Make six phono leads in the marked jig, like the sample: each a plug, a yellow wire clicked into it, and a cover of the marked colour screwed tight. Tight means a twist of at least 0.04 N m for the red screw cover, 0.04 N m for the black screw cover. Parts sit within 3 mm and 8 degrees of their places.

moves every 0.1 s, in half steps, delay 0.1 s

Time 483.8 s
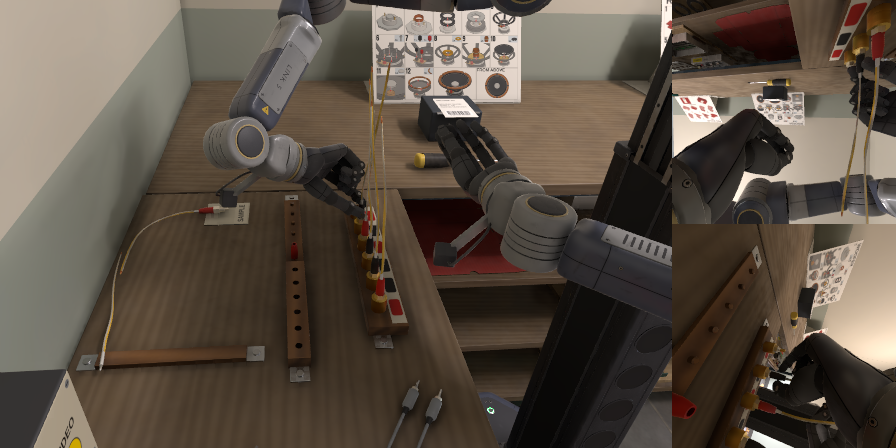C534 R514607421577561484520500598005t515532624i515560626m506544574r490540566l479539560e495532460 L544575418454454576461434436000t515459623i522449626m504450625r488449622l473447609e620584317

R505502505500542502500t500504500i501494500
R507502511500582500500t501502499i501496498
R510502515500600498500t501507498i501492497m500500497r500500498l500500498
R512502515498602500500t502509497i501491496r500500497l501500497
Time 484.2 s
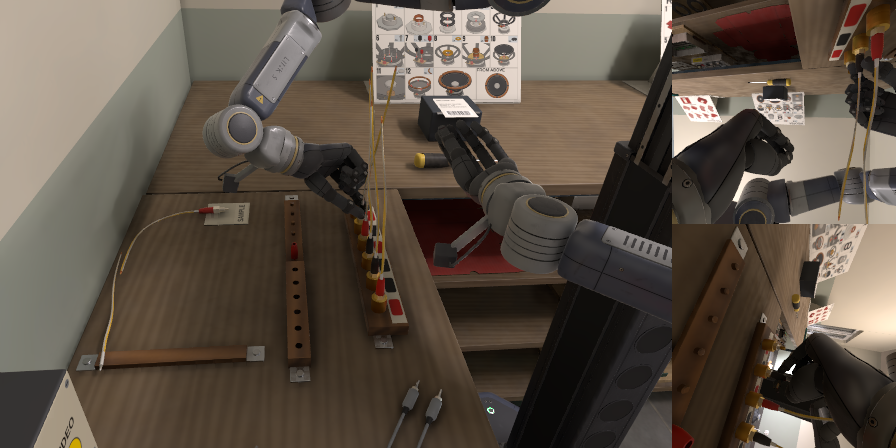C534 R515607421568562461549500587002t514534625i516557627m506544574r490540566l479539560e498533472 L544575418454454576461434436000t515459623i522449626m504450625r488449622l473447609e620584317

R513500510498602500500t502510497m500500497r500500497e590502640
R515500506500602500500t503510497m500500497r500500497l501501497e607500628
R514500502500602500500m500500497r500500497e626498617
R516500500500604500500m500500497r500500497l500500498
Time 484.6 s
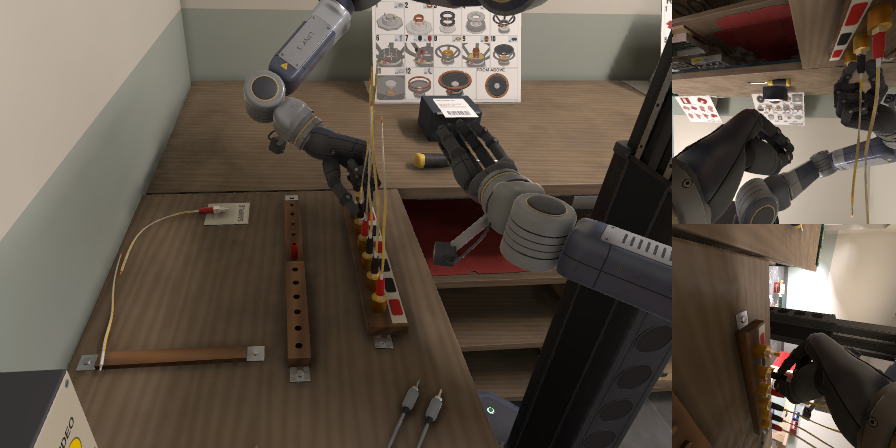C534 R515608422522562424596500528001t514535624i516556625m506544571r490540562l479539556e517533502 L544575418454454576461434436000t515459623i522449626m504450625r488449622l473447609e620585317

R516500498500604500500m500500497r500500497l500500498
R515500494500602500500
R515502492500602500500m500500497r500501497l500501498
R511500491500594500500
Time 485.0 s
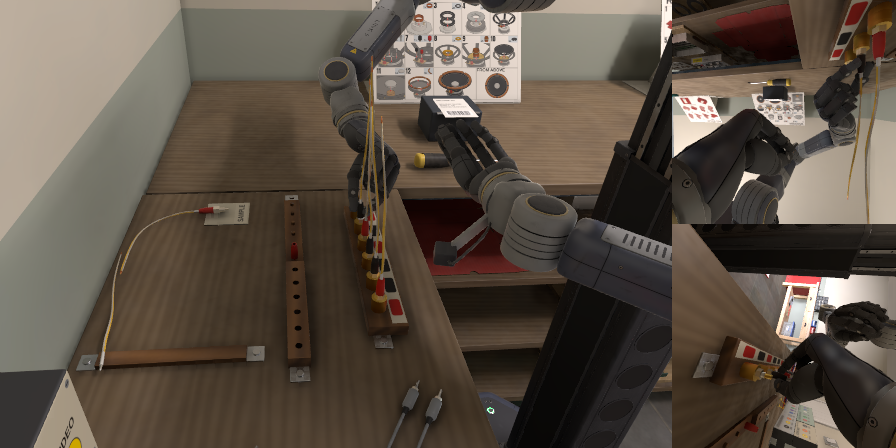C534 R516608421462562431587500452000t514535624i516557626m506544567r490540559l479540553e548534520 L544575419454454576461434436000t515459623i522449626m504450625r488449622l473447609e620584317

R505498495500558502500m500500497l500501498
R502500500500520502500
R500502500m500501498r499501499l500501499
hold
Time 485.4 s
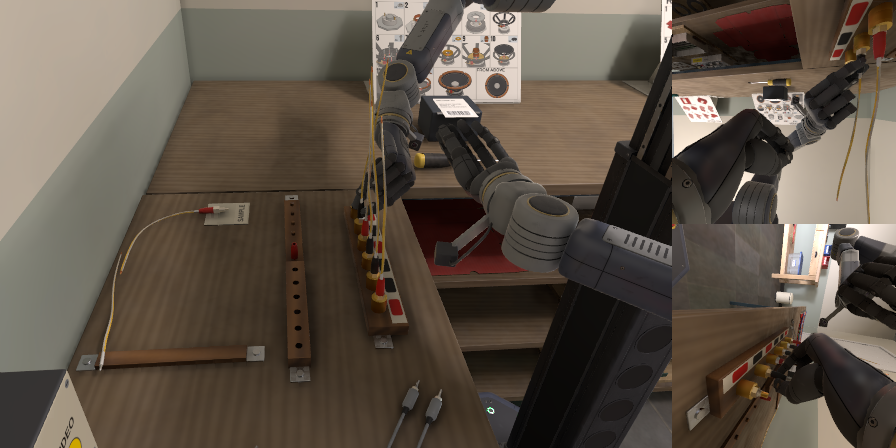C534 R516607421435561455557500418001t515535624i516557626m506544564r490541557l478541551e565536523 L544575418454454576461434436000t515459623i522449626m504450625r488449622l473447609e620585317

hold
R502498500t502505499i501494499
R500498500500494500500t500501500i500499500
R496498502500458500500t500499500i500501500
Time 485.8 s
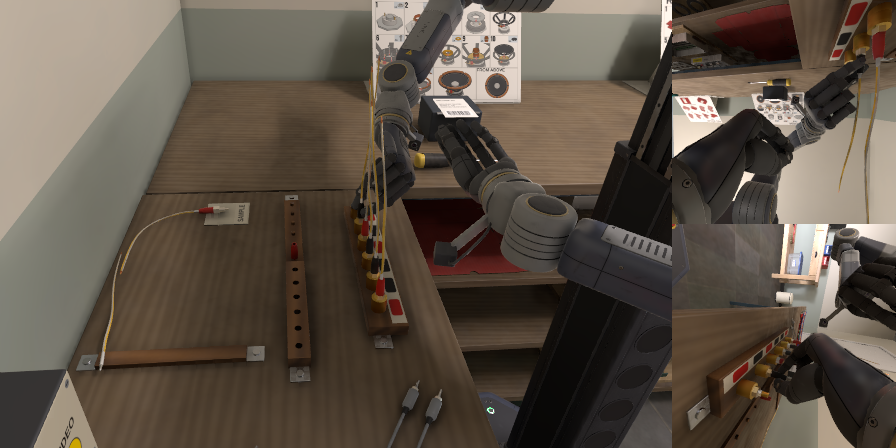C534 R516607421435561455557500418001t515535624i516557626m506545563r490542556l478542551e565536523 L544575418454454576461434436000t515459623i522449626m504450625r488449622l473447609e620584317

R493498507500422500500t500498500i500502500
R489498507500404500500t500496499i500503499
R486500504500398500500t500496500i500503500
R486500500502398500500t500499500i499503500
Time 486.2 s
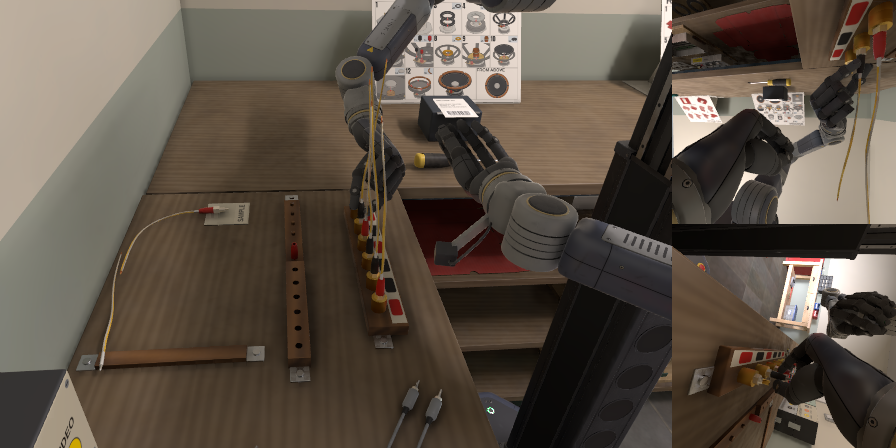C534 R516607422464561429589500455005t515533624i516560626m506545563r490542556l478542551e547534520 L544575419454454576461434436000t515459623i522449626m504450625r488449622l473447609e620584317

R488498498502398500500i499503500m500500502r500499502l500499501
R489498495500398500500t500501500m500498504l501498503
R491500491500398500500t500499500m500497505r500499506l501498505
R491500489502396500500t500499500m500500505r500499504l500500504
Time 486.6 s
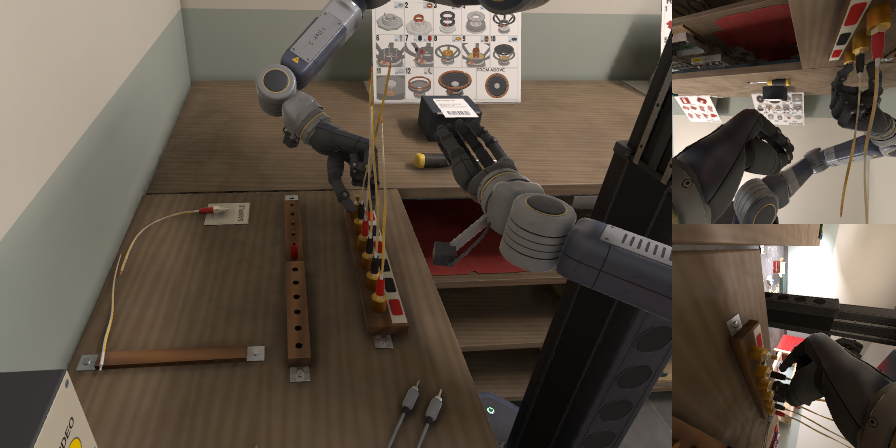C534 R515607422524561425595500530008t515531624i515563626m507545565r490541558l478541552e516534501 L544575418454454576461434436000t515459623i522449626m504450625r488449622l473447609e620584317

R492500487502396502500m500500504l500500502
R496500486500398502500r500500502l500500502
R498500486500402500500m500500502
R501502490502436500500m500500502r500500502
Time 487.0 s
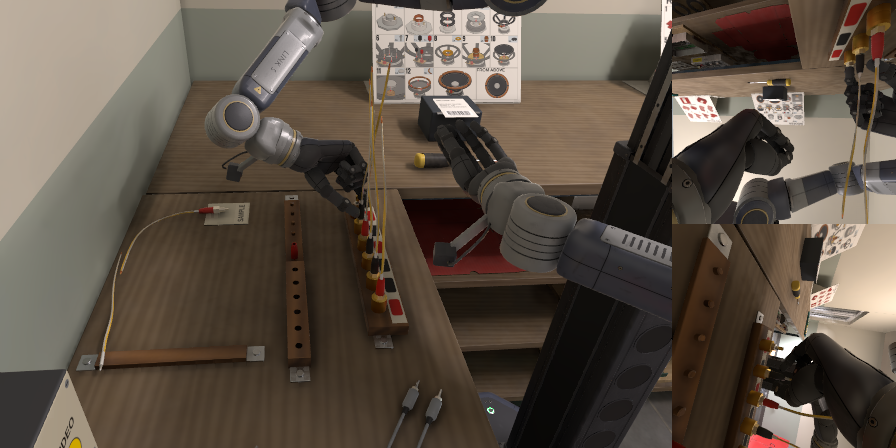C534 R514607421570561463546500589008t515530624i515564626m507543570r490540562l478540556e498533471 L544575418454454576461434436000t515459623i522449626m504450625r488449622l473447609e620584317

R501502496500476502500m500500502r500500502l501500502
R502502504m499500502r500500502
R502500504m499500502r500500502
Rl500499501
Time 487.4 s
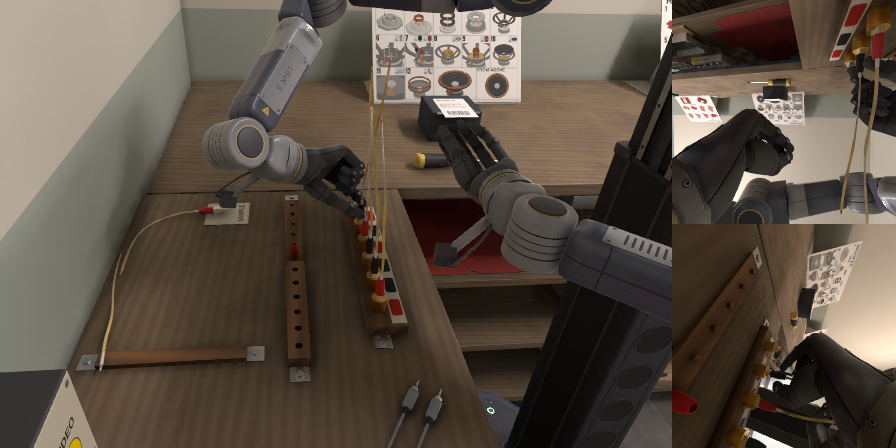C534 R514607421577562485519500598008t515530624i515564626m506543572r490540565l479540559e495533460 L544575418454454576461434436000t515459623i522449626m504450625r488449622l473447609e620584317

hold
Ri500498500
Rt500504500i501494500
Ri501494500
